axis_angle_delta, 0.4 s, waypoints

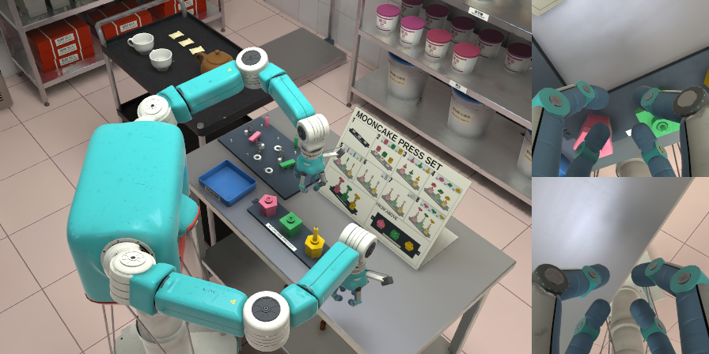R 547 -205 103, -1 0 -100, -93 -36 1, 27, tips 0 -20 123, 20 0 123, 0 20 123, -20 0 123. L 480 153 140, 0 0 -100, 83 -56 0, 28, tips 0 21 123, 21 0 123, 0 -21 123, -21 0 123. Base. Camera 319 -1009 1339, 2 71 -71, 100 -4 -1

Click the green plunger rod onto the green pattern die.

right position: 0.0 0.0 0.0; rotation: -0.37 -0.93 0.01 0.1; gripper: 2.7; thumb: 0.0 0.0 0.0; index: 0.0 0.0 0.0; middle: 0.0 0.0 0.0; ring: 0.0 0.0 0.0
left position: -0.6 14.6 -2.3; rotation: 0.77 0.64 -0.01 0.1; gripper: 2.8; index: 0.0 0.0 0.0; middle: 0.0 0.0 0.0; ring: 0.0 0.0 0.0
base: 0.0 0.0 0.0
